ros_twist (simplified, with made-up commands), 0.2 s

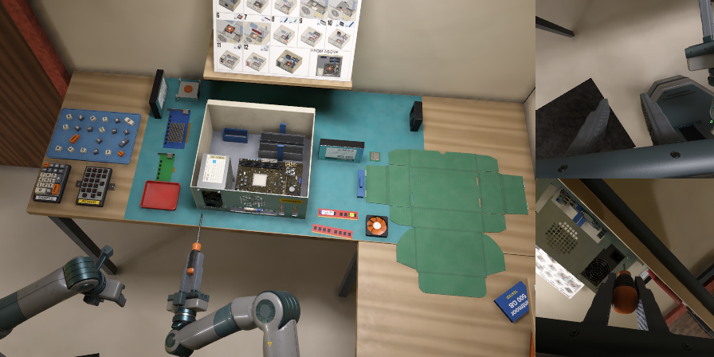R 669 117 889, 100 1 -3, -3 81 -58, 29. L 500 318 962, 0 0 -100, -12 -99 0, 50. Base. Camera 206 -177 2401, 45 6 -89, 11 -99 -1

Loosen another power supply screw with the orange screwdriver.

right_twist: {linear: {x: -0.013, y: 0.002, z: -0.083}, angular: {x: 2.07, y: 0.00, z: -0.09}}
right_gripper: {position: 0.020}
left_twist: {linear: {x: 0.000, y: 0.000, z: 0.000}, angular: {x: 0.00, y: 0.00, z: 0.00}}
left_gripper: {position: 0.050}
cmd_vel: {linear: {x: 0.000, y: 0.000}, angular: {z: 0.00}}
